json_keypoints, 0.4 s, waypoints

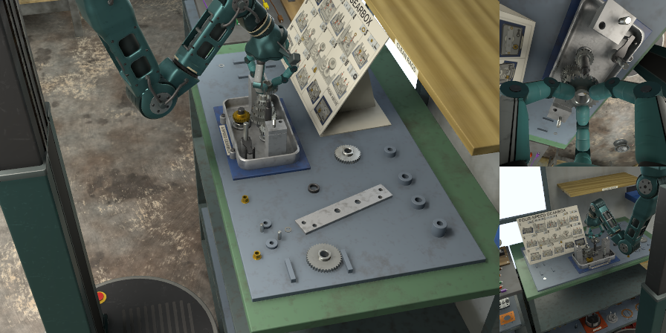R 429 109 1029, 0 0 -100, -100 1 0, 22, tips 0 -20 136, 16 9 136, -17 10 136. Base. Camera 151 -1169 1941, 14 73 -66, 98 -19 -1
{"arm": {"points": [428.9, 108.3, 1149.3, 449.5, 108.4, 1029.2, 407.6, 109.0, 1029.3], "thumb": [0.0, -20.1, 135.7], "index": [15.8, 9.1, 136.2], "middle": [-16.7, 9.6, 136.1]}, "base": [0.0, 0.0, 0.000]}

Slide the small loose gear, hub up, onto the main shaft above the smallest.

{"arm": {"points": [431.8, 94.2, 1134.4, 444.9, 94.7, 1014.3, 417.9, 94.4, 1014.4], "thumb": [0.0, -10.2, 128.7], "index": [-0.2, -0.9, 123.3], "middle": [-0.7, 0.7, 124.0]}, "base": [0.0, 0.0, -0.001]}
